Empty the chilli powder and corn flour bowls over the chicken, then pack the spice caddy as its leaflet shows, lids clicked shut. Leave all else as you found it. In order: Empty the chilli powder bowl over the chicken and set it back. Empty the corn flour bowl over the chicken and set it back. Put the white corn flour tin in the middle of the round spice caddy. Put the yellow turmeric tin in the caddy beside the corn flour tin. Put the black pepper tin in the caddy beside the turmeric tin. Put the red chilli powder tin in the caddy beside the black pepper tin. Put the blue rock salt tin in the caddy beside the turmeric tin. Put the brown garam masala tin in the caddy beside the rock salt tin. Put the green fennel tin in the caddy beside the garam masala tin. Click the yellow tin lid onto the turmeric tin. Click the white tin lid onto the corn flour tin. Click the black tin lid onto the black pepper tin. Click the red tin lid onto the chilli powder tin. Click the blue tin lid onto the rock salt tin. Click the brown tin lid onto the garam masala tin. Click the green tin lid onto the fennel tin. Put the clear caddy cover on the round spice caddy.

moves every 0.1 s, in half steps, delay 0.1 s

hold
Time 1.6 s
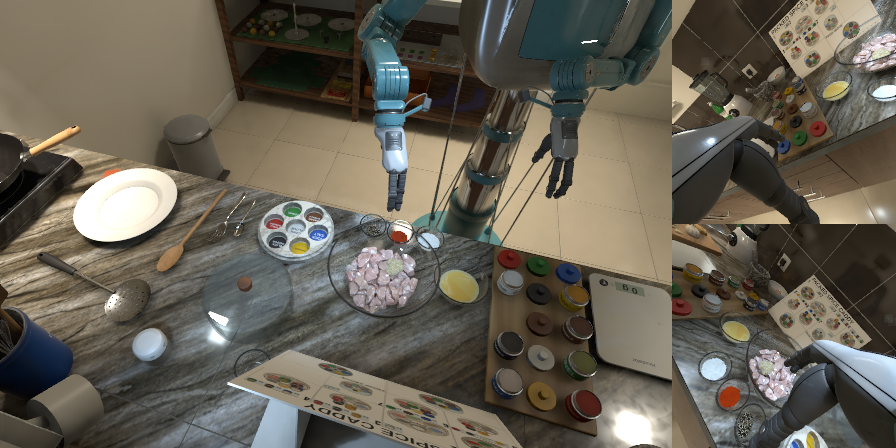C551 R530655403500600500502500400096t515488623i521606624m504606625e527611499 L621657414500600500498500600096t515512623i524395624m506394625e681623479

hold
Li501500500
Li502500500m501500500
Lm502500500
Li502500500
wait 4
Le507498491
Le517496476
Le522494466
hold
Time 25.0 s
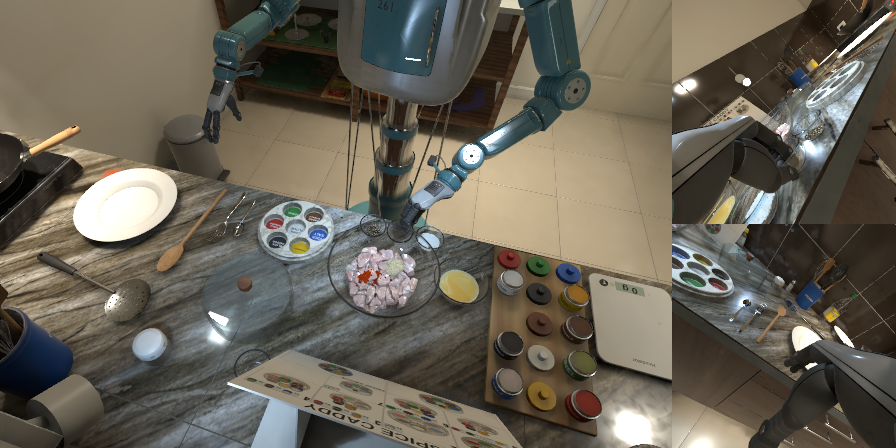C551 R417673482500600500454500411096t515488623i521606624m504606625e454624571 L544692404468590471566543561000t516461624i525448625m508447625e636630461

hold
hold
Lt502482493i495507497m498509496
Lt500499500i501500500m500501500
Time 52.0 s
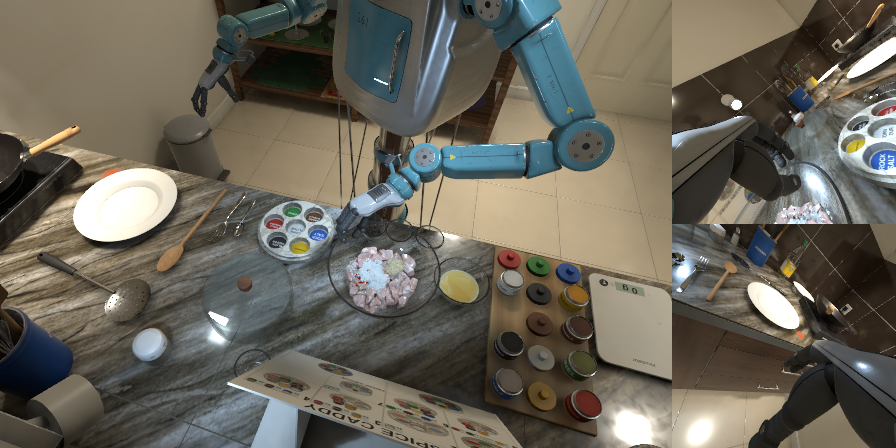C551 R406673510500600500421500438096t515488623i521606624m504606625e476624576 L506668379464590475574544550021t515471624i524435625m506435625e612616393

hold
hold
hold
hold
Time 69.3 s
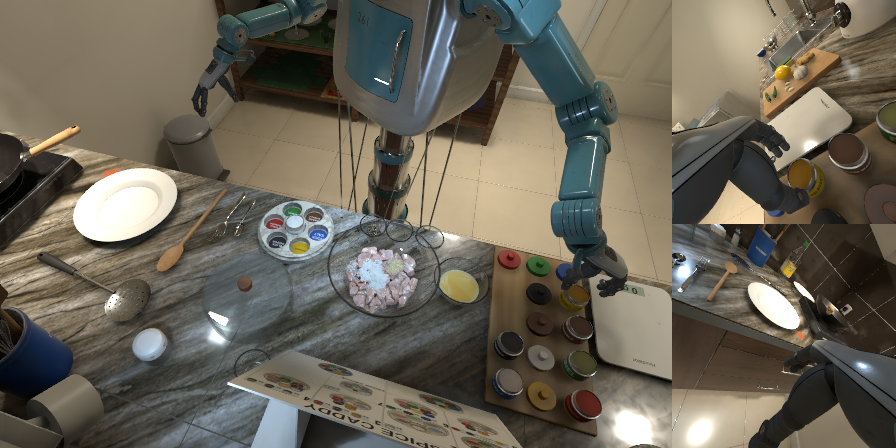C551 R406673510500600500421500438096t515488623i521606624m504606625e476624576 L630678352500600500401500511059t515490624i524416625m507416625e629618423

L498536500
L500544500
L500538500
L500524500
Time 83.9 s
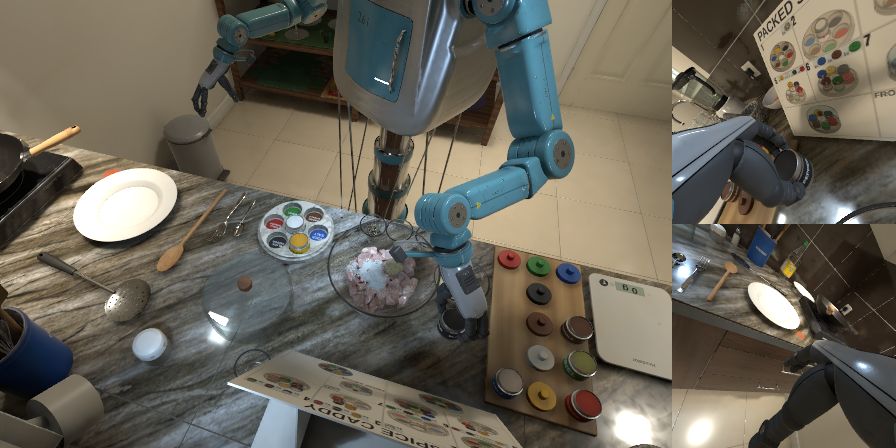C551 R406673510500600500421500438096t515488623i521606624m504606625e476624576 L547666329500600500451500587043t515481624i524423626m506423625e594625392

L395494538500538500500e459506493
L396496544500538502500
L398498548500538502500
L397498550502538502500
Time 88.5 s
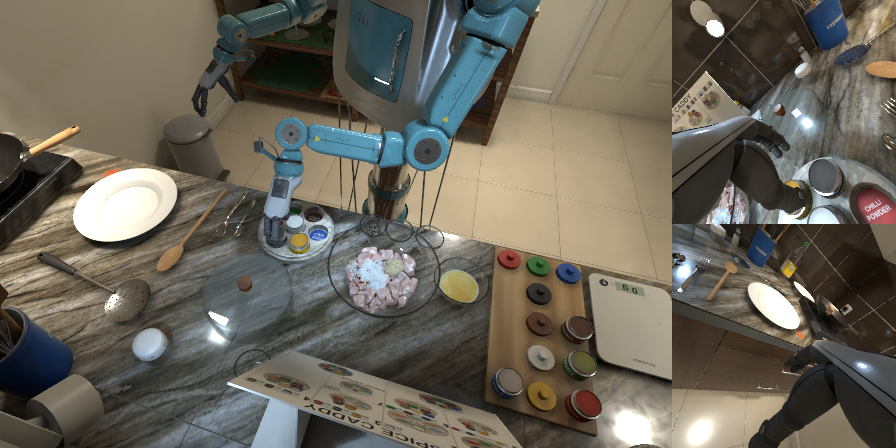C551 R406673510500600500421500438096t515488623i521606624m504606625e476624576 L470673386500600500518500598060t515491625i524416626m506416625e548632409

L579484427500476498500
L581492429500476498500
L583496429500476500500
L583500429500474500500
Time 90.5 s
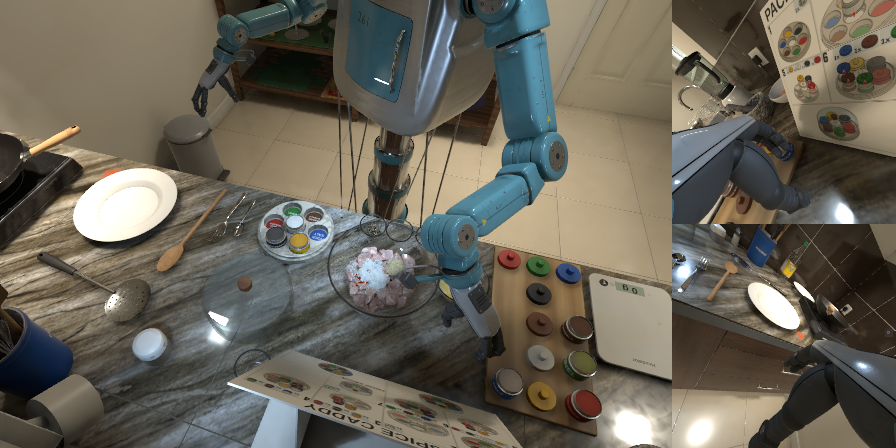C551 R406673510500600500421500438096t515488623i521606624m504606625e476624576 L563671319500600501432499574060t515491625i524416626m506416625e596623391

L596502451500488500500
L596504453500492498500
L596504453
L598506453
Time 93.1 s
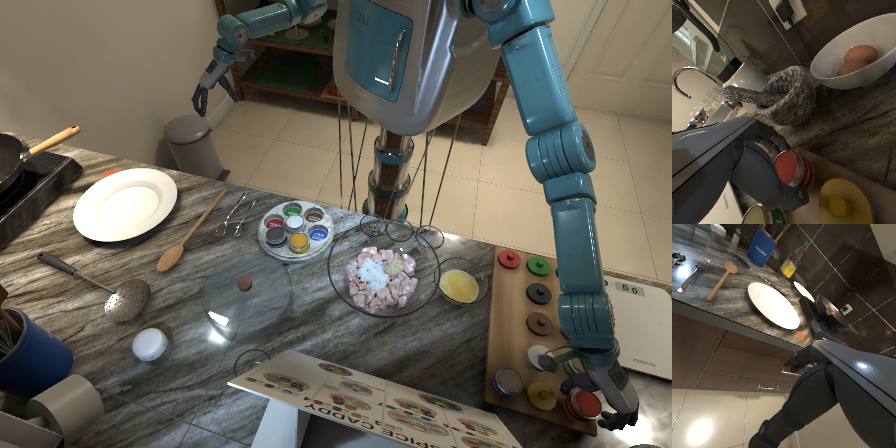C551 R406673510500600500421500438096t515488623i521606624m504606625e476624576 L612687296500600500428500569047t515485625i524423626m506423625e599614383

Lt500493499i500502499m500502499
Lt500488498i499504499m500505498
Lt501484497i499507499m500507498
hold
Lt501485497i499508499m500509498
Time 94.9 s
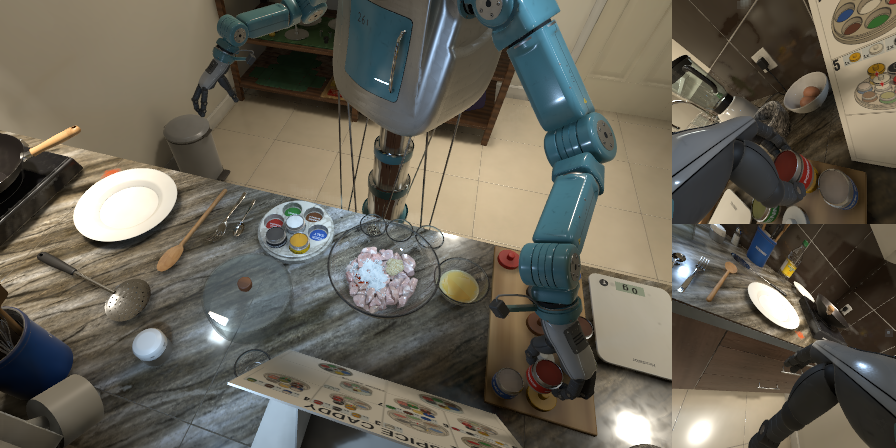C551 R406673510500600500421500438096t515488623i521606624m504606625e476624576 L584668307500600500450500586043t515482624i524424625m506424625e611615391

L398488546500530500500e493508505
L398490548502530502500e490508501
L399490551502530502500e486510500
L401494553502530500500
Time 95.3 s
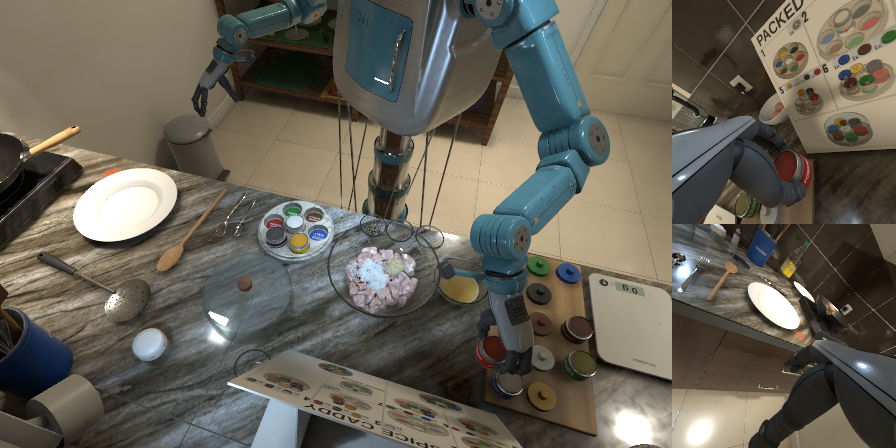C551 R406673510500600500421500438096t515488623i521606624m504606625e476624576 L563666317500600500469500595043t515482624i524424625m506424625e609617392

L403494555500530500500
L405496557500530502500
L406498561502532502500
L406498561502532500500
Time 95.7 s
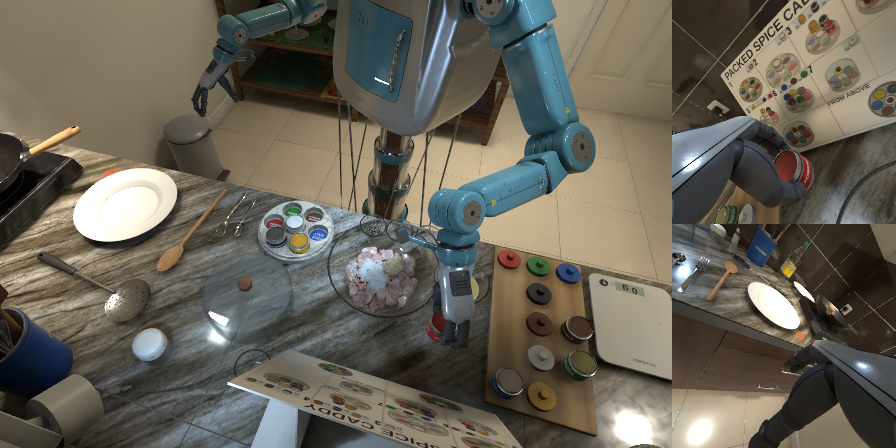C551 R406673510500600500421500438096t515488623i521606624m504606625e476624576 L543665329500600500491500600043t515482624i524424625m506424625e603621392

L406498561500532500500e466514498
L408498564500532500500e466514498
L412500566502532500500e462516502
L413500568502530502500e459518505
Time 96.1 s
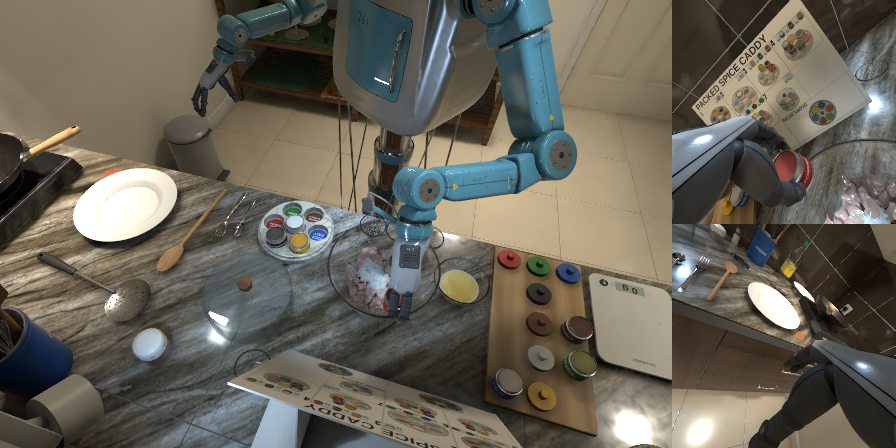C551 R406673510500600500421500438096t515488623i521606624m504606625e476624576 L523665342501600500515500599043t515482624i524424625m506424625e595624392

L413500570500532502500e457518507
L415500573500532500500e455518507
L417500575502530500500e453516509
L419500575502530502500
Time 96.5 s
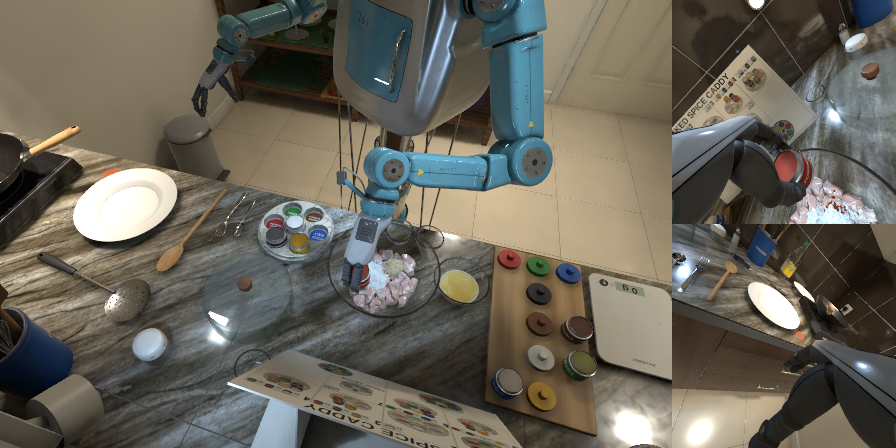C551 R406673510500600500421500438096t515488623i521606624m504606625e476624576 L505665357501600500537500593043t515482624i524424625m506424625e585628394

L418500577500530502500
L420502577500530500500
L422504579500530500500
L422504579502530500500
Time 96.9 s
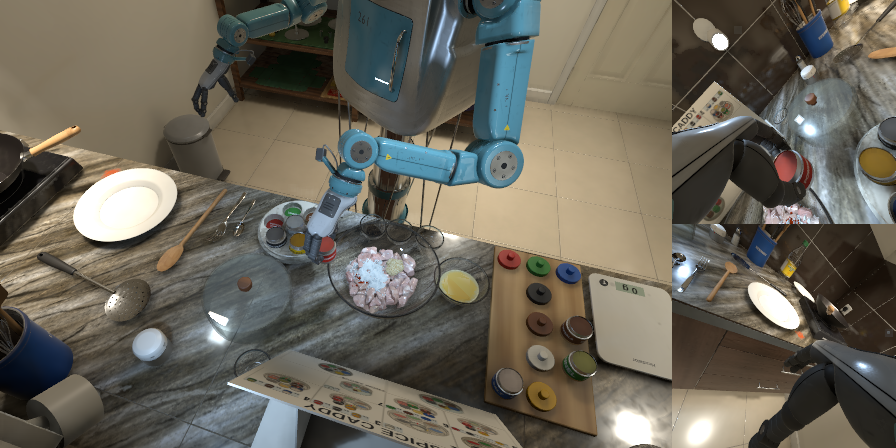C551 R406673510500600500421500438096t515488623i521606624m504606625e476624576 L488666374500600500556500583043t515482624i524424625m506424625e574631397

L424506582502528500500
L426506582500528502500e443504520
L428510584500526502500e445502522
L430514584500526500500
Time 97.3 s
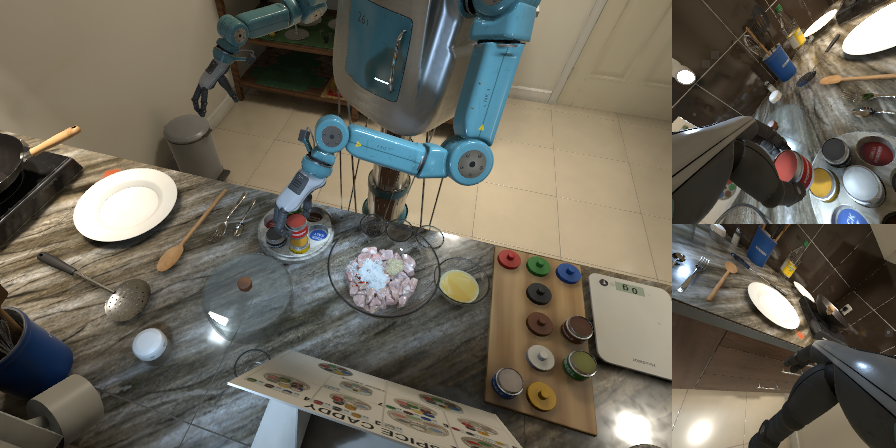C551 R406673510500600500421500438096t515488623i521606624m504606625e476624576 L472667391500600500572500570043t515482624i524424625m506424625e561633402

L430520582502524500500
L437526577502522502500
L455534559500518502500
L474534535500512502500
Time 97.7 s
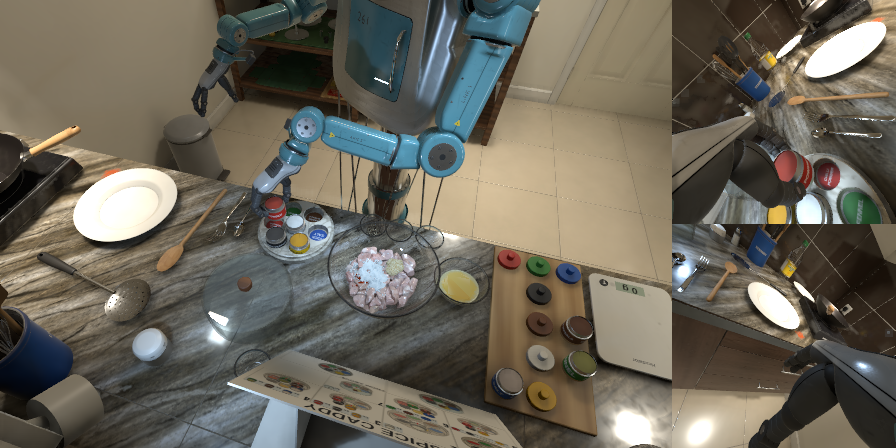C551 R406673510500600500421500438096t515488623i521606624m504606625e476624576 L459673407500600500582500557043t516482624i524424625m506424625e551633409

L488522515
hold
L500500502
hold
hold
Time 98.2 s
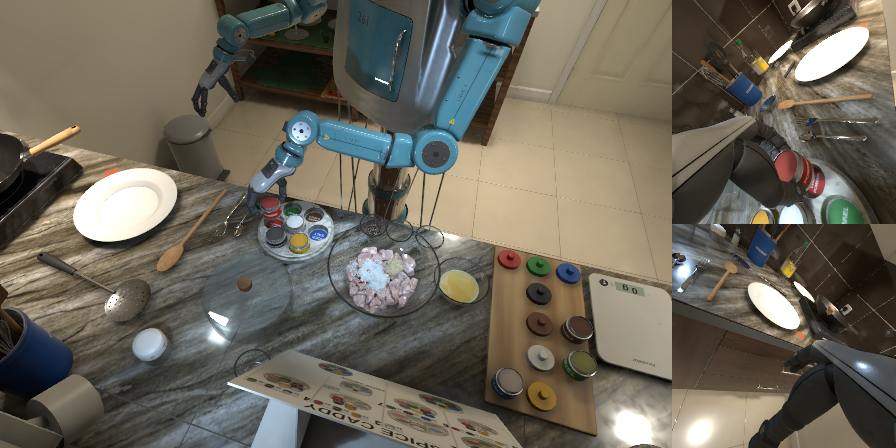C551 R406673510500600500421500438096t515488623i521606624m504606625e476624576 L457676409500600500583500556043t516482624i524424625m506424625e550633410

hold
L500520498
L502540498
L502548500
L500542500
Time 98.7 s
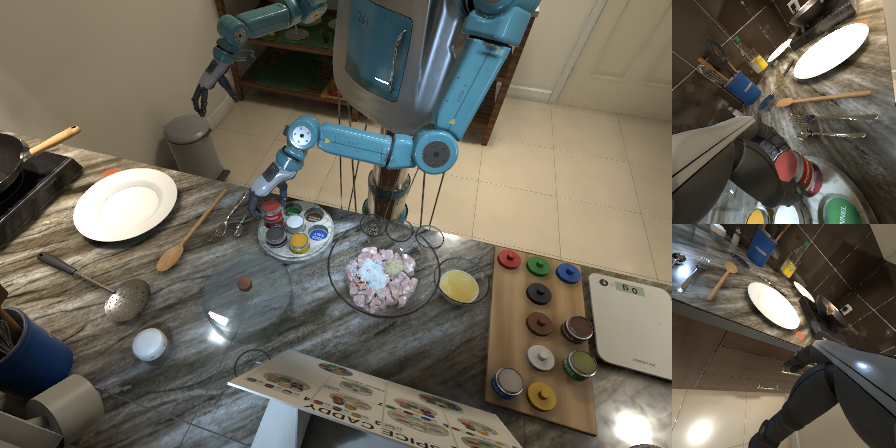C551 R406673510500600500421500438096t515488623i521606624m504606625e476624576 L458681409500600500583500556043t516482624i524424625m506424625e551634411

L500536500t500485498i500507499m500508499
L502530500
L500518500
L500506500
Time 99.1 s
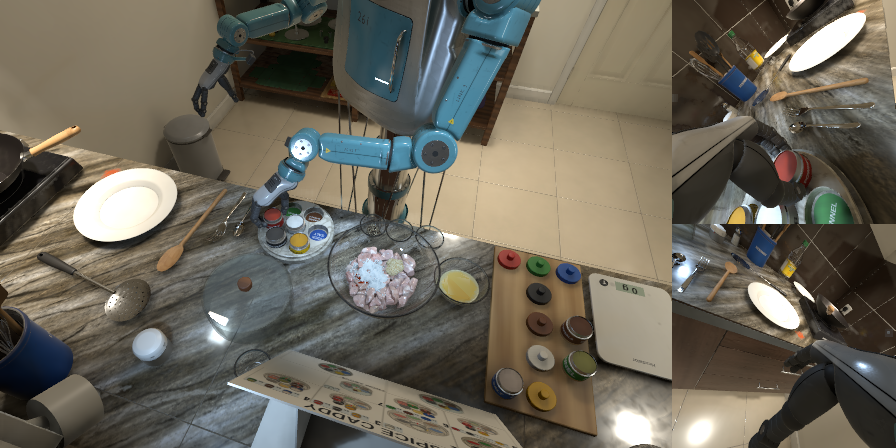C551 R406673510500600500421500438096t515488623i521606624m504606625e476624576 L458688409500600500583500556043t515482624i524424625m506424625e551635413

L500502500
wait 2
L500500500t500492499i499503500m500504499
Lt501500500i500501500m500501500
Lt500501500i500499500m500499500
L500500500t500502500i500498500m500498500
Lt500502500i500497500m500497500
hold
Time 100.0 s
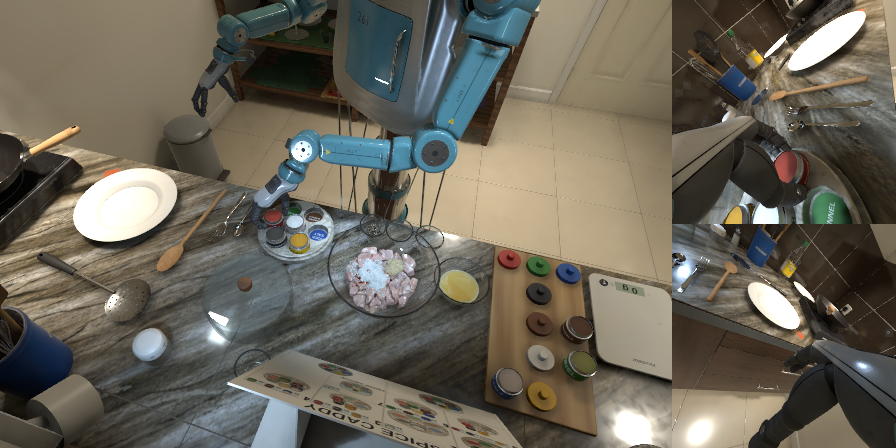C551 R406673510500600500421500438096t515488623i521606624m504606625e476624576 L458688409500600500583500556049t515486625i524421625m506421625e551635413

Lt500502500
L500486500t500501500
L500464500e500494486
L514448487500494500500t500505500i500495500m500495500e509496479
L536442468500484498500t500504500
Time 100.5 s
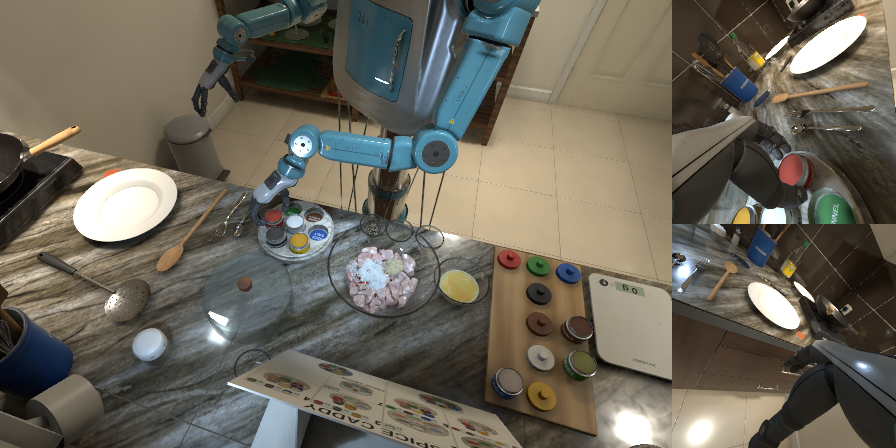C551 R406673510500600500421500438096t515488623i521606624m504606625e476624576 L458682408499600500582500557052t515487625i524420625m506420625e552634410

L560448451500474498500
L576462436500468500500
L583476429500466500500
L585484427500464498500
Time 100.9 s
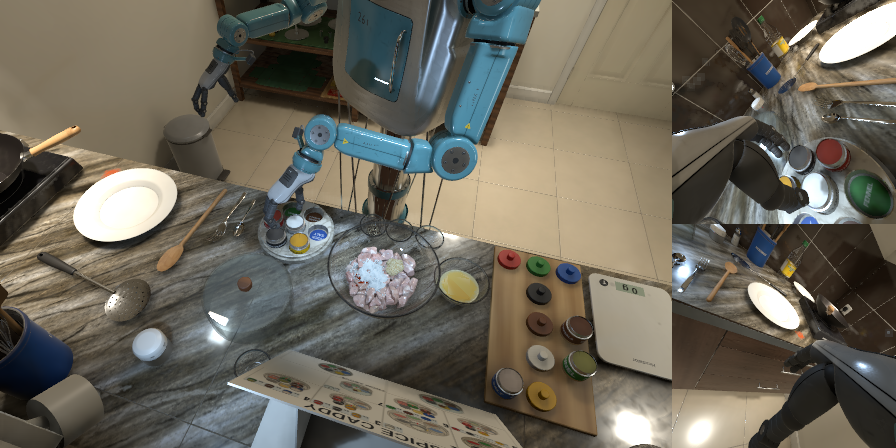C551 R406673510500600500421500438096t515488623i521606624m504606625e476624576 L473673396499600500568500573059t515490625i524416625m506416625e563635406

L585488427500464498500e559498479
L585492427500462498500e559496481
L583494427498462500500e556494486
L583496429498462500500e552494490
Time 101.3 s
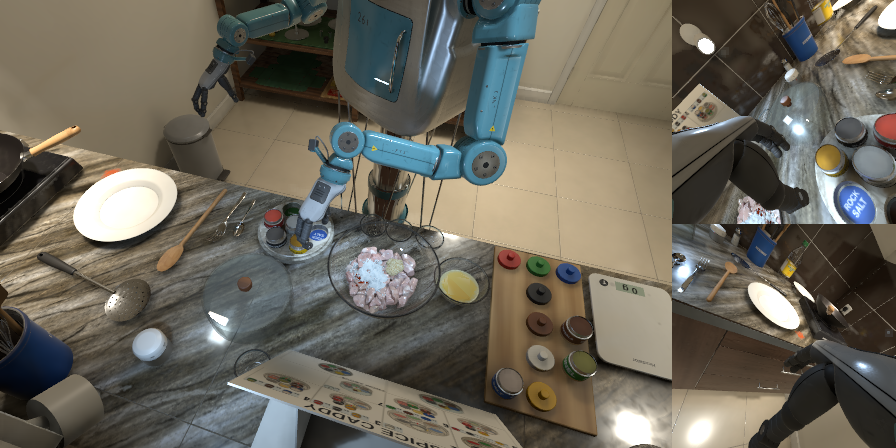C551 R406673510500600500421500438096t515488623i521606624m504606625e476624576 L491671381499600500546500589059t515490625i524416625m506416625e576635403

L583496431500460498500e547494491
L580498433500460498500e543492493
L578498435500462500500
L578500433500462500500
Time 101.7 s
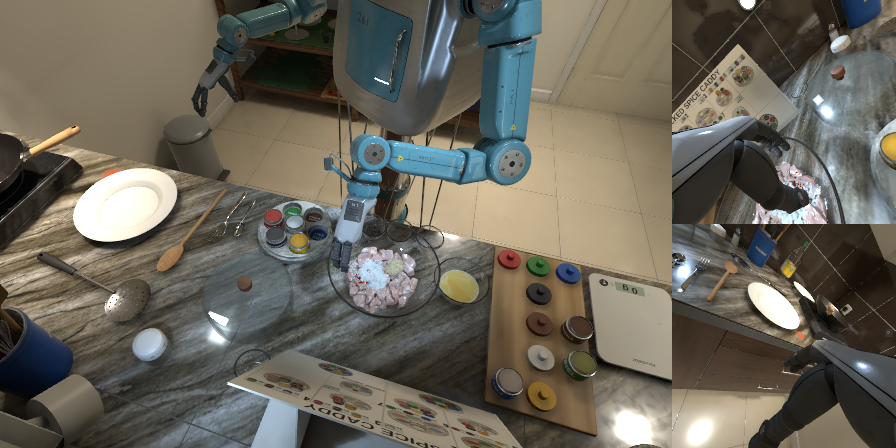C551 R406673510500600500421500438096t515488623i521606624m504606625e476624576 L508670366499600501519500598059t515490625i524416625m506416625e586633401

L578500433498462498500
L578500435498460498500
L578500435500460498500
L578500433500462500500e525488489
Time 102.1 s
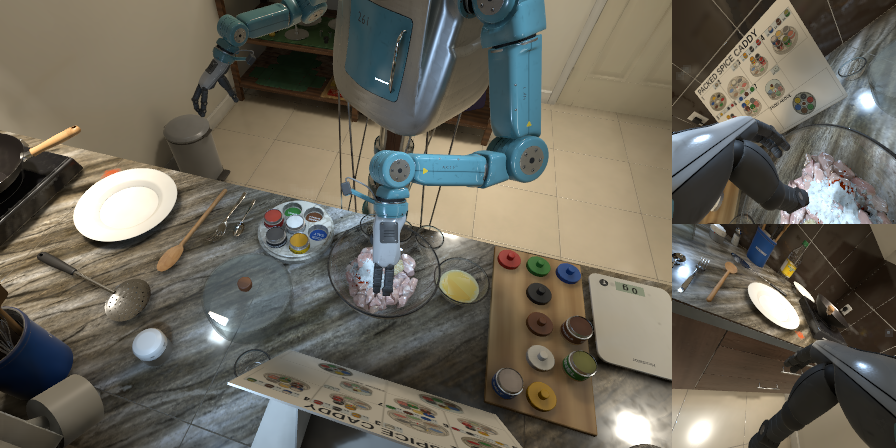C551 R406673510500600500421500438096t515488623i521606624m504606625e476624576 L525670352500600501491499600059t515490625i524416625m506416625e592631401

L580502433500462500500e524486487
L580502433498462498500e520486488
L580502433498462498500
L581502431500462500500
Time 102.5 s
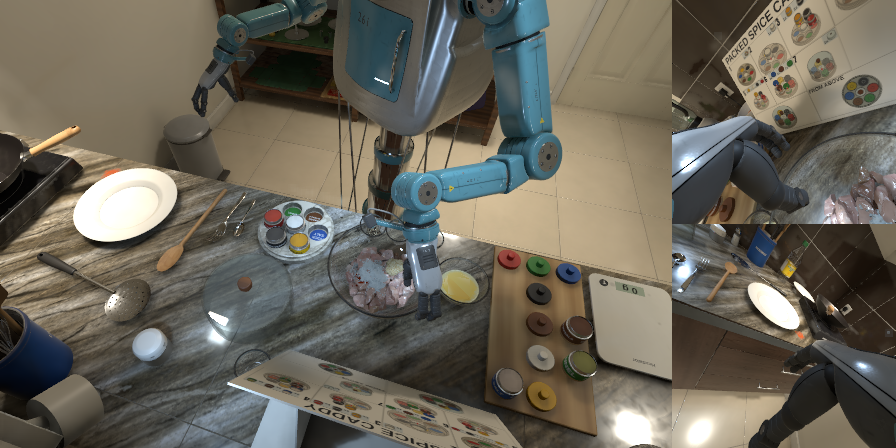C551 R406673510500600500421500438096t515488623i521606624m504606625e476624576 L542671338500600500464500593059t515490625i524416625m506416625e597628398

L583504429500462500500
L585504427498462500500
L585506427498462498500
L585508427500464498500e497480471
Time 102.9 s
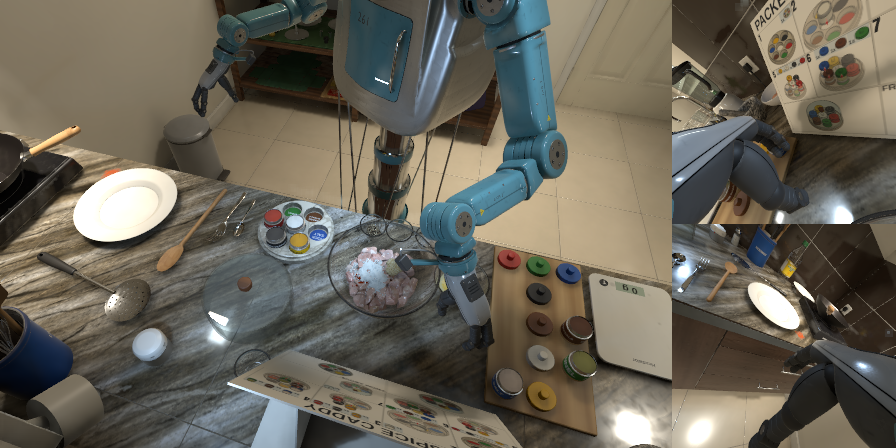C551 R406673510500600500421500438096t515488623i521606624m504606625e476624576 L560672323500600501439499579059t515490625i524416625m506416625e597626395

L583510429498466500500
L583514429498468500500
L569522442498474500500
L547528459498482498500
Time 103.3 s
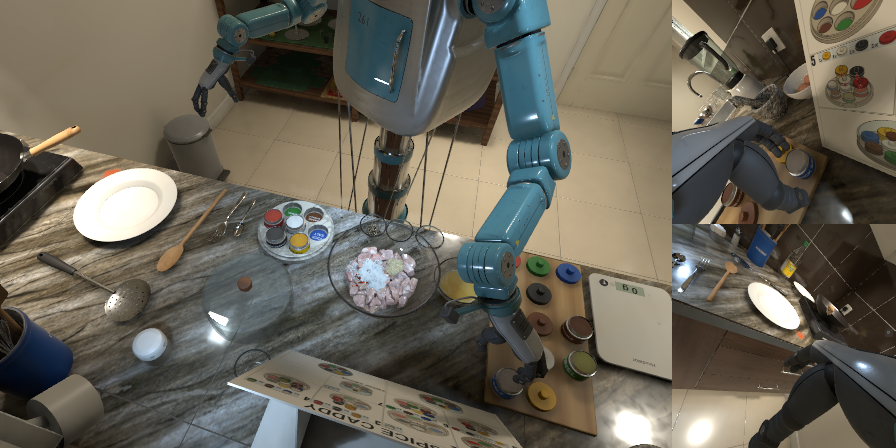C551 R406673510500600500421500438096t515488623i521606624m504606625e476624576 L577675309499600501423499563059t515490625i524416625m506416625e594622389

L525526479498490498500
L509514493
hold
L500500500500500500500
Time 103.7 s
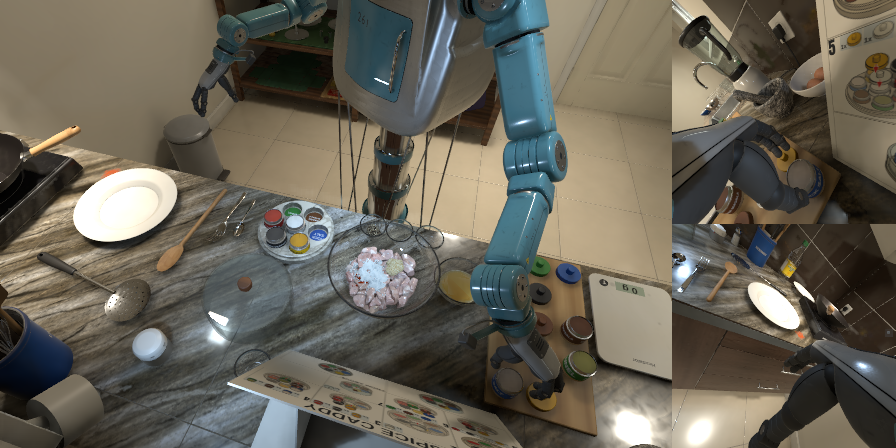C551 R406673510500600500421500438096t515488623i521606624m504606625e476624576 L580678306500600500420500560059t515490625i524416625m506416625e592621387

hold
hold
hold
L500518500
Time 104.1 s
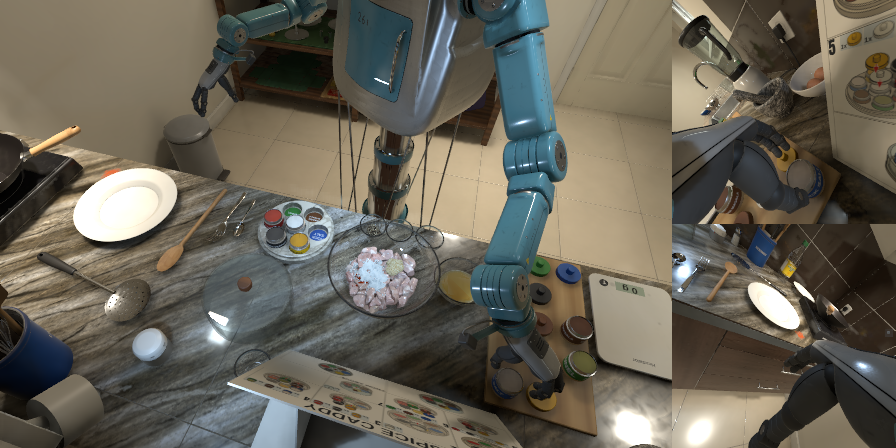C551 R406673510500600500421500438096t515488623i521606624m504606625e476624576 L580678306500600500420500560059t515490625i524416625m506416625e592621387

L500536502
L498544502
L500538500
L500522500
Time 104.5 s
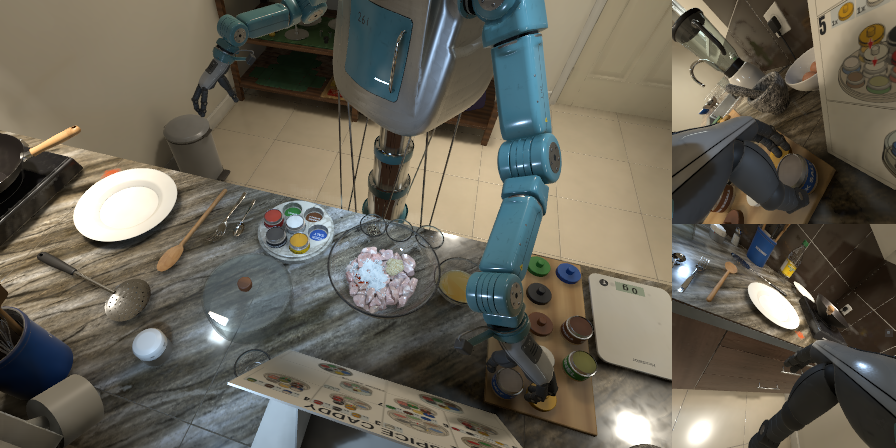C551 R406673510500600500421500438096t515488623i521606624m504606625e476624576 L580686306500600500420500560059t515490625i524416625m506416625e589622387

L500508500
hold
Lt500497500i499503500m500503500
Lt500491500i499509500m500509500
Lt500498500i500501500m500502500
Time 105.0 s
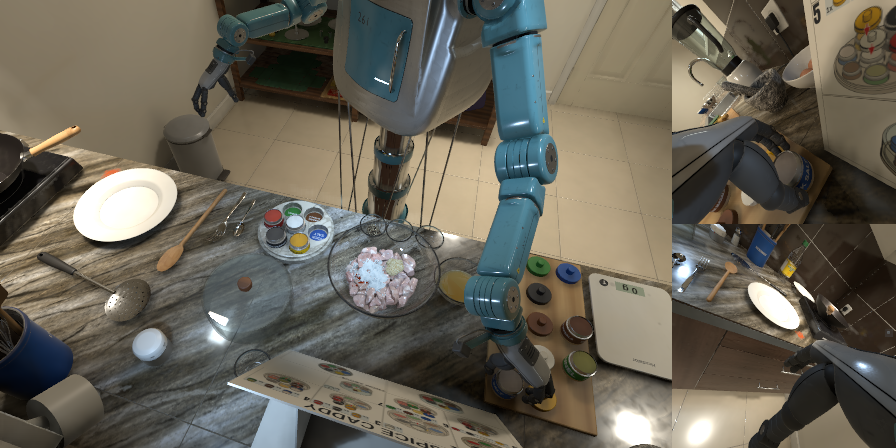C551 R406673510500600500421500438096t515488623i521606624m504606625e476624576 L580687306500600500420500560057t515489625i524418625m506417625e588622387

Lt500494500i500502500m500502500
Lt501489499i500504500m500503499
Lt501483497i499509499m500508498
Lt501485497m500508498
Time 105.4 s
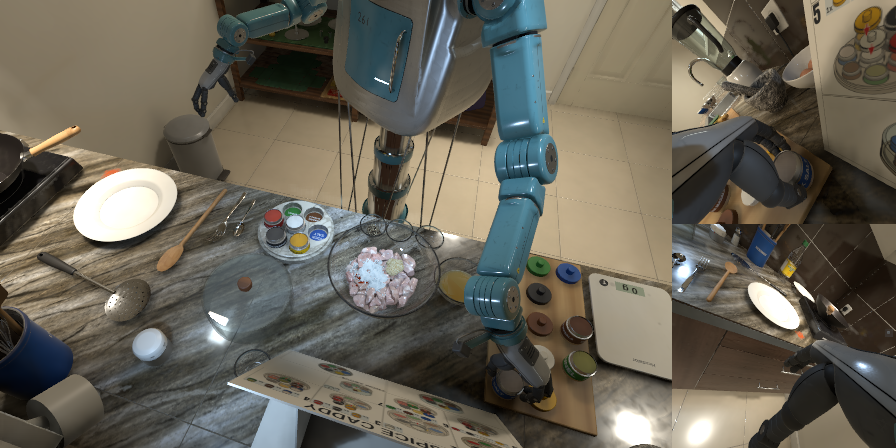C551 R406673510500600500421500438096t515488623i521606624m504606625e476624576 L580687306500600500420500560045t515482625i524422626m506421625e588622387

Lt501485497i499509499m500509498
Lm500509498
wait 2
L500488500
L498474500500502500500
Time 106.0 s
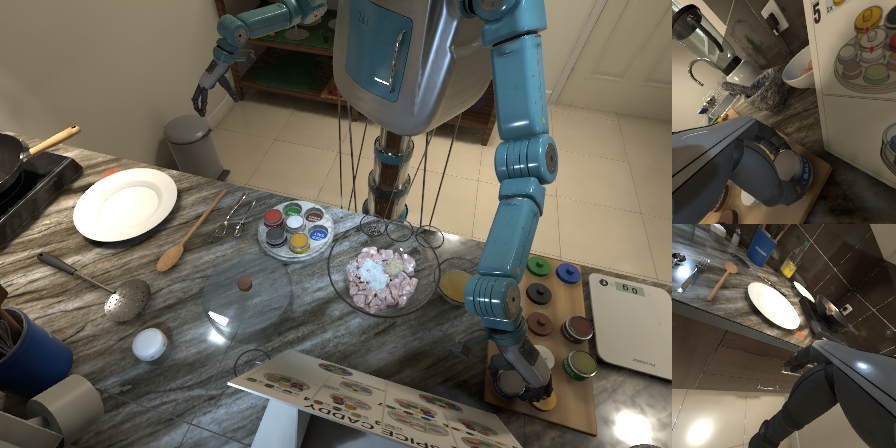C551 R406673510500600500421500438096t515488623i521606624m504606625e476624576 L580687306500600500420500560043t516481624i524423626m506422625e589622387

L492456503500514500500
L483446506500530500500
L471446511500538500500
L460454513500538500500e539490507
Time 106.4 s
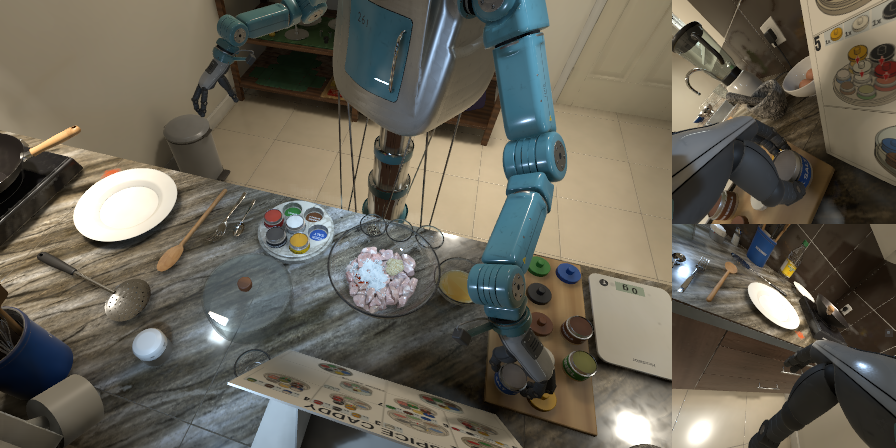C551 R406673510500600500421500438096t515488623i521606624m504606625e476624576 L578678307500600500429500570043t516481624i524423626m506422625e596622389

L452464516502538500500
L450470518502538500500
L449476520500538500500
L451482522500540500500
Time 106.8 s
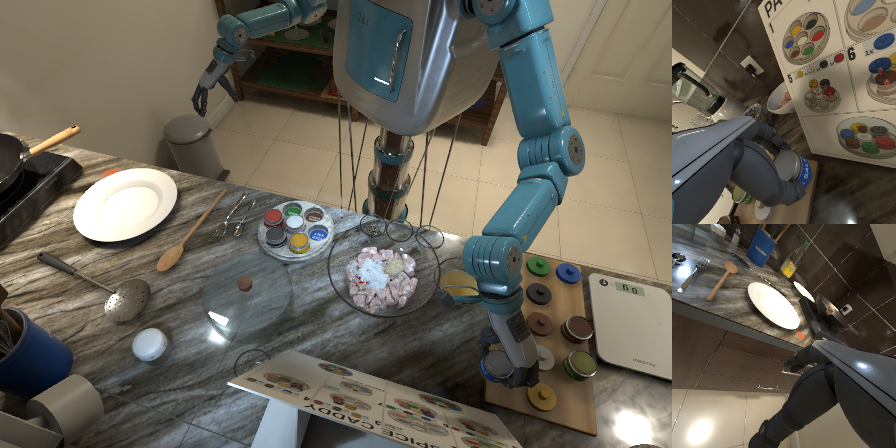C551 R406673510500600500421500438096t515488623i521606624m504606625e476624576 L568670311500600500451500587043t516481624i524423626m506422625e602620390

L451486524500540502500
L453488525502538502500
L453490525502538500500
L453490527500538500500
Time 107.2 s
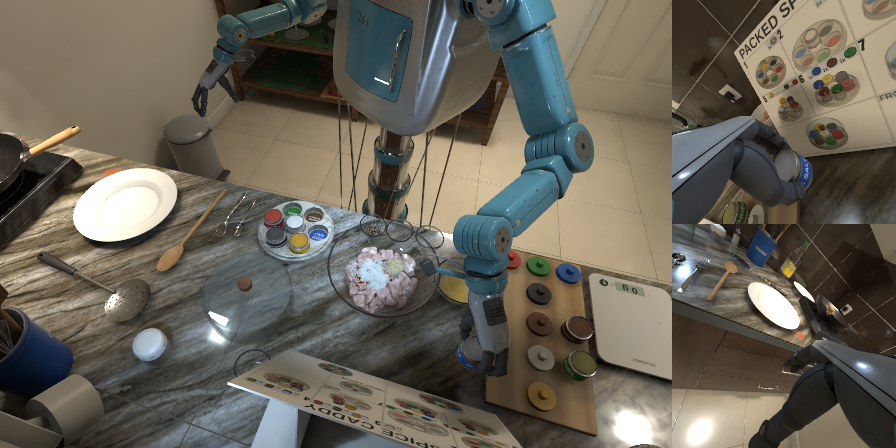C551 R406673510500600500421500438096t515488623i521606624m504606625e476624576 L557667316500600500478500598043t516481624i524423626m506422625e605619391

L455492527500538502500
L458494529500540502500
L458496529500540500500
L458496529502538500500t500485497
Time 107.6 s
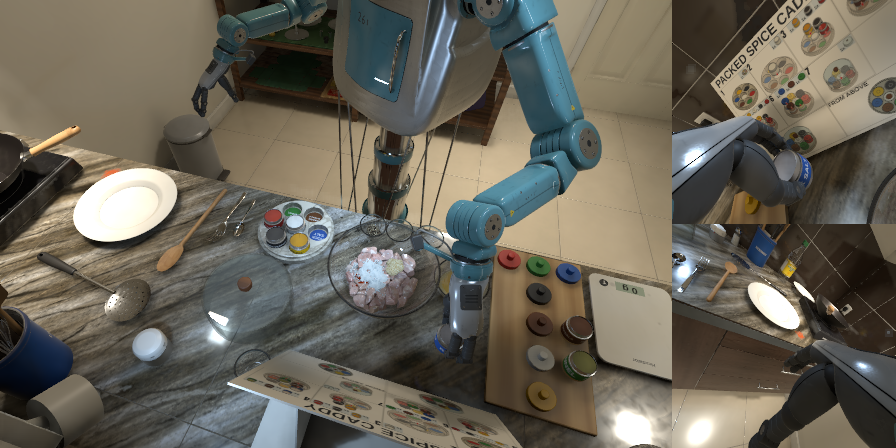C551 R406673510500600500421500438096t515488623i521606624m504606625e476624576 L548666322500600500507500600043t516481624i524423626m506422625e608618392

L458496529502538500500e511484491
L460496532500538500500e513482491
L462498532500538500500
L462498532500540502500
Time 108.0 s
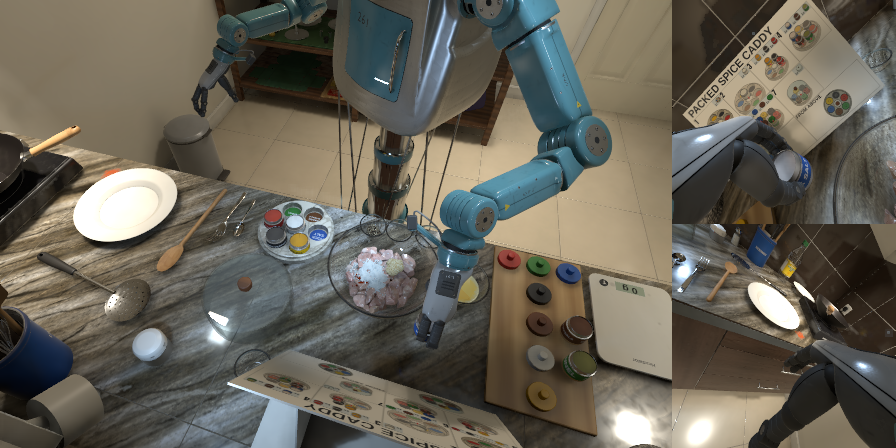C551 R406673510500600500421500438096t515488623i521606624m504606625e476624576 L539665328501600500534500594043t515481624i524423626m506422625e610615390

L462498532502540502500
L464498534502538500500
L464498532500538500500
L464500532500538502500
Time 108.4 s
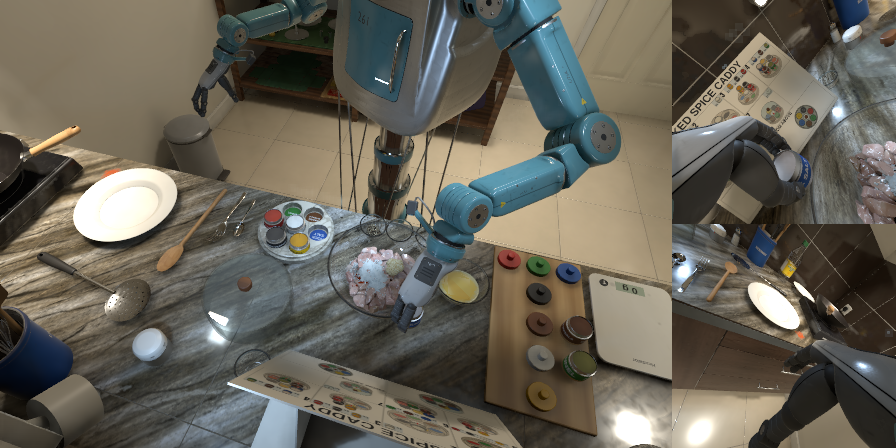C551 R406673510500600500421500438096t515488623i521606624m504606625e476624576 L531665335501600500560500580043t515481624i524423626m506422625e610612388

L466500534500538502500
L466500536500538500500
L468500536502540500500
L468498536502540500500
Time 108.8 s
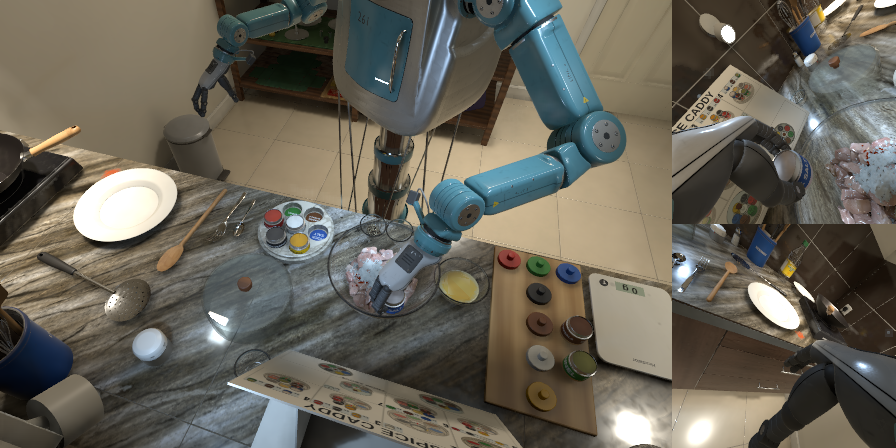C551 R406673510500600500421500438096t515488623i521606624m504606625e476624576 L524665342500600500580500560043t515481624i524423626m506422625e609610385

L470498537500538500500
L468500536500538500500
L467500538502538500500
L469500539502538502500
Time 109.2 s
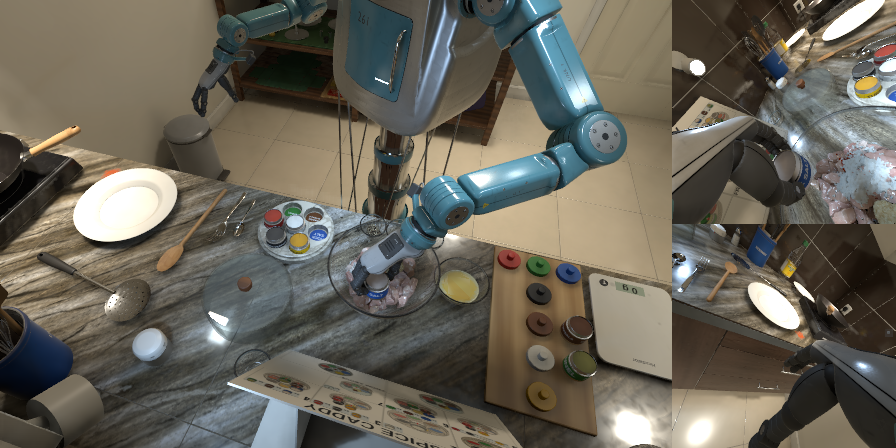C551 R406673510500600500421500438096t515488623i521606624m504606625e476624576 L517665350501600500594500535043t515481624i524423626m506422625e606609382

L469500539500540502500
L471500541500540500500
L471498541502538500500
L471498541502538500500
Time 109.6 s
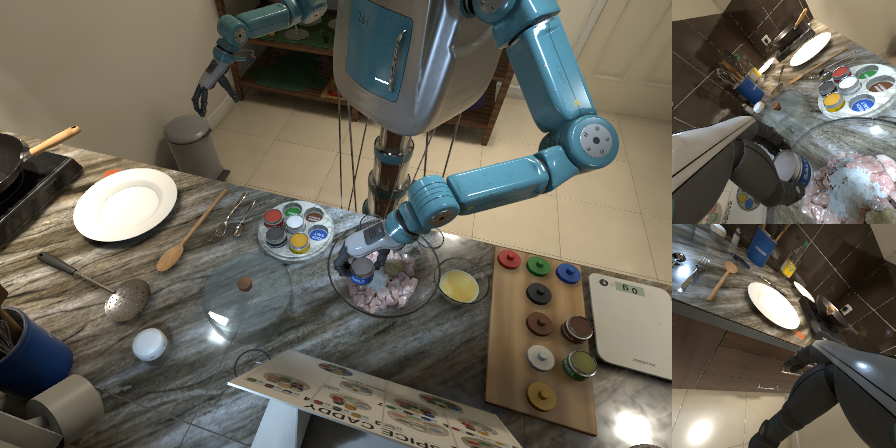C551 R406673510500600500421500438096t515488623i521606624m504606625e476624576 L511665358500600500600500507043t515481624i524423626m506422625e601610381

L471500541500538500500
L471500543500538500500
L471500545500540500500
L471500545500540500500
